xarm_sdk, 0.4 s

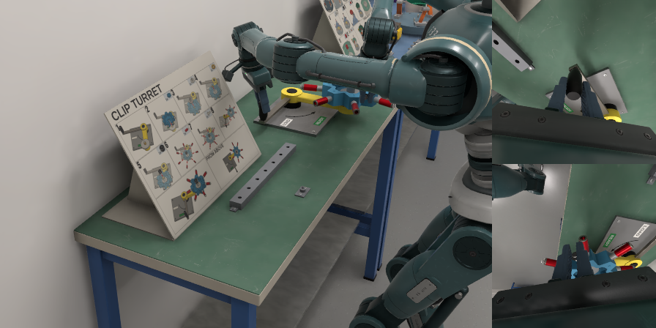R 303 -79 141, 15 -26 -95, 86 51 0, 10. L 560 9 87, -16 -19 -97, 77 -63 0, 24. Base. Camera -219 1357 798, 46 -74 -50, -85 -53 1
right.set_servo_cartesian([303.4, -78.7, 141.3, -179.8, 17.7, 120.5])
right.set_gripper_position(75)
left.set_servo_cartesian([560.4, 8.7, 87.5, 180.0, 14.3, 50.7])
left.set_gripper_position(186)
base.move(0.0, 0.0, 0.0)

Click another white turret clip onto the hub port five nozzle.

right.set_servo_cartesian([308.4, -55.6, 108.0, -179.8, 19.2, 120.0])
right.set_gripper_position(4)
left.set_servo_cartesian([565.0, 9.3, 87.5, 179.6, 14.4, 50.7])
left.set_gripper_position(0)
